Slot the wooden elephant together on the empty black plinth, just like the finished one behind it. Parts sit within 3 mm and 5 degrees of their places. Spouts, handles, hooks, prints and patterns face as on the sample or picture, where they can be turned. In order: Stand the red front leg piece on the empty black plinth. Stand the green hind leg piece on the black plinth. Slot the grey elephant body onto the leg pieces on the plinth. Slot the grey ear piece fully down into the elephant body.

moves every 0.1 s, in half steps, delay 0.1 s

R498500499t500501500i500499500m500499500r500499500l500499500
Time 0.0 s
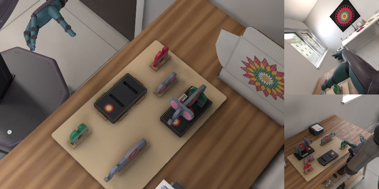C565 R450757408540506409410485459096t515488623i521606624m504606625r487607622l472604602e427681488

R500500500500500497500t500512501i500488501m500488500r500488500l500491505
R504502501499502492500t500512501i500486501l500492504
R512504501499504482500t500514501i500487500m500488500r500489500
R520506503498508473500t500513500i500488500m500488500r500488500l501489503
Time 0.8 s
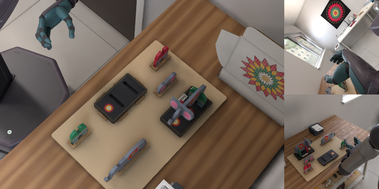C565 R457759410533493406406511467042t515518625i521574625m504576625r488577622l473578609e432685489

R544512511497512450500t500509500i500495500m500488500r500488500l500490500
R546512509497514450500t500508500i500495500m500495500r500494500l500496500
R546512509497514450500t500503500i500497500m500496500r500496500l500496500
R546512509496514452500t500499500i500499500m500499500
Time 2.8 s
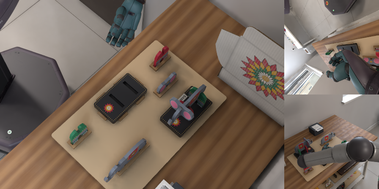C565 R494769419463484408480597491024t515527624i521566625m504567625r488567622l473569609e450704487

R547512508501520453500
R545512507501520453500
R544512508499520454500
R542510507499522454500
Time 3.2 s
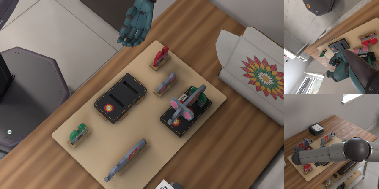C565 R502772420450495413505600491024t515527624i521566625m504567625r488567622l473569609e453706484

R544512508499522454500
R542512507499522454500
R541514506499522454500
R541512506499522454500
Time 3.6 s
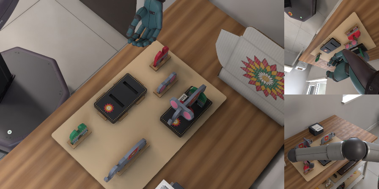C565 R509774422440508421528595488024t515527624i521566625m504567625r488567622l473569609e455709482

R540512507499522454500
R540512507501522456500
R538514506501522456500
R536514505502524454500
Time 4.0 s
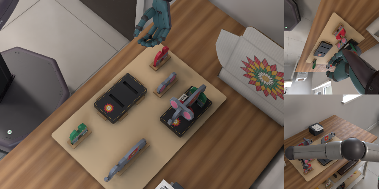C565 R516777424434524428550585483024t515527624i521566625m504567625r488567622l473569609e456710481

R535514504502524454500
R535514504502524454500
R534514505501524456500
R532514504501524456500
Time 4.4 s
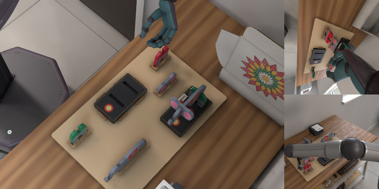C565 R522781425434542438567570476024t515527624i521566625m504567625r488567622l473569609e457710480

R531516506501524456500
R529516505501524456500
R529516505504526455500
R528516503504526455500e498506516
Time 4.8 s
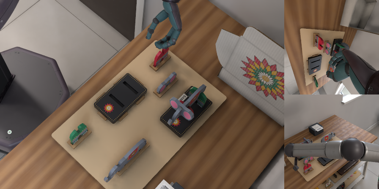C565 R527784426438558447578552466024t515527624i521566625m504567625r488567622l473569609e456710481

R526518502504526455500
R523518503503526457500
R522518504503526457500
R522518504504526455500
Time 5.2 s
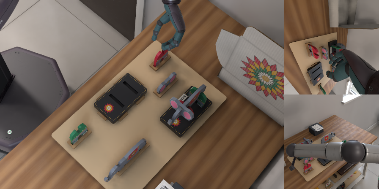C565 R532788427447573457583533454024t515527624i521566625m504567625r488567622l473569609e456711484

R519520502504526455500
R518520503505526456500
R516520502504526458500
R512520501503524462500
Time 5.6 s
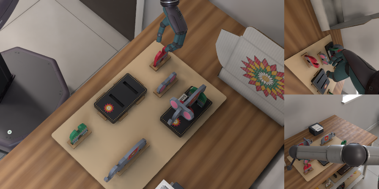C565 R536792428460585466581514443024t515527624i521566625m504567625r488567622l473569609e454712488

R509516502504520468500
R506512499504516475500
R503506500502510484500
hold
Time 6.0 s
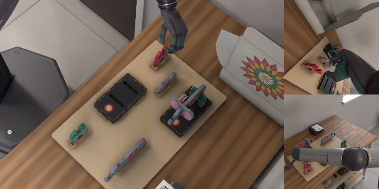C565 R538795428471591471576503435024t515527624i521566625m504567625r488567622l473569609e454713491

hold
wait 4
R495498496
hold
hold
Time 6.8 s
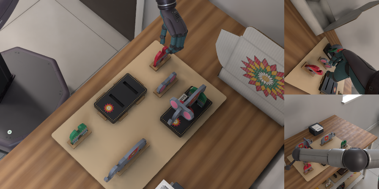C565 R538795428472591471575502434024t515527624i521566625m504567625r488567622l473569609e453713492

hold
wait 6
R495510504
R490524507
R486546512
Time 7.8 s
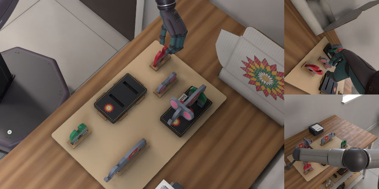C565 R538796429472591471575502434024t515527624i521566625m504567625r488567622l473569609e453714492

R485562514500498500500
R487574510
R492576507
R494568501
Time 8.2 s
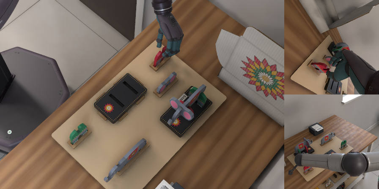C565 R536807431472591470576502435024t515527624i521566625m504567625r488567622l473569609e455719494

R496552499
R496532499
hold
hold
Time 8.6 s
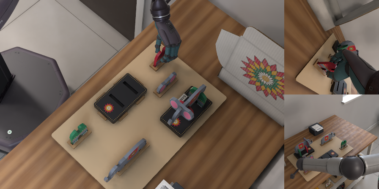C565 R536814431472591470576502435024t515527624i521566625m504567625r488567622l473569609e456723495

Rt500505500i500496500m500496500r500494500l500495500
hold
Rt500505500i500496500m500495500r500494500l500495500
R498498499t500505500i500496500m500495500r500494500l500495500
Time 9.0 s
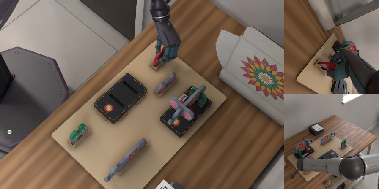C565 R536814431472591470576502435015t515532624i521562625m504562625r488561622l473564609e456724495

Rt500505500i500496500m500495500r500494500l500495500
Rt500505500i500496500m500495500r500494500l500495500
Rt500505500i500496500m500495500r500494500l500494500
Rt500500499m500495500r500499499l500495500
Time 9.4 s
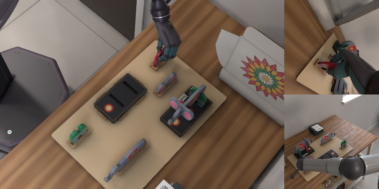C565 R536814431472591470576502435007t515535625i521558625m504557625r487555622l472558609e456724495

Rt500505498i500499499m500500499r500498499
Rt501511496i500498499m500500499r500498499
Rt501516495i500496498m500499499
Ri500495498m500497499r501497499
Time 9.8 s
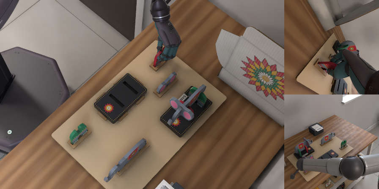C565 R536814431472591470576502435006t515536624i521558625m504557625r487555622l472555609e456724494

R498496499i499494498
R498484499r501496498
R497468498500498500500
R490448490502490501500
R480438483500480503500r500497499
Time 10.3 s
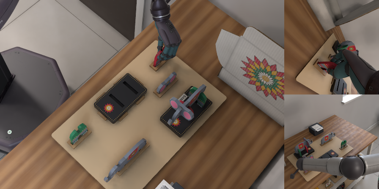C565 R536812431472591470576502436006t515536624i521557625m504556625r488554622l472555609e455720494

R471448473501468506500
R463466467501458508500
R459484461503452510500
R457492460503450510500
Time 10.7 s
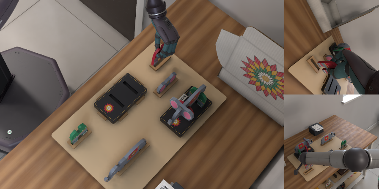C565 R532804427475591466587506450005t516537624i520558625m504556625r487554622l472555609e451708489

R457496460503450510500
R457496460501450508500
R457496460501450508500
R457496460501450508500
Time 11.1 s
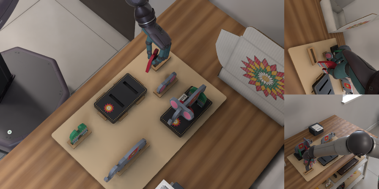C565 R524804419481590460597512480005t516537624i520558625m504556625r487554622l472555609e449695476

R457496460502450511500t499512496
R457496460502450511500
R457496460503450510500
R456496459503450510500
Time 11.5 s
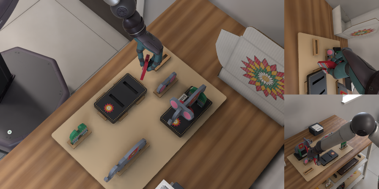C565 R519804413486589456598518504006t516537624i520558625m504556625r487554622l472555609e444686455

R456496459503450510500
R457494460503450510500
R459494459503450510500
R459494459501450508500
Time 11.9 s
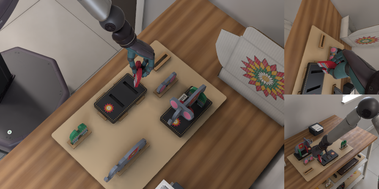C565 R512804407493589454592523532006t516537624i520558625m504556625r487554622l472555609e435682431

R457494457501450508500
R457496457503450510500
R457494457503450510500
R457496457503450510500
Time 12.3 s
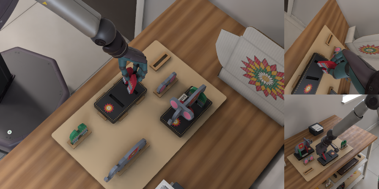C565 R506803401502589454578528556006t516537624i520558625m504556625r487554622l472555609e423685409

R460500460504454508500
R465508463502458507500
R475522473502468504500
R482530484500480503500
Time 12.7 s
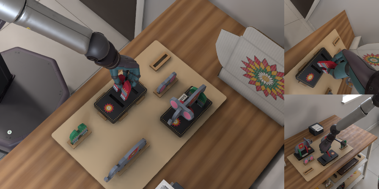C565 R500804394509590457560530574006t516537624i520558625m504556625r487554622l472555609e414692395

R490526493500490503500
Rt498512496i500493497
R497506500
hold
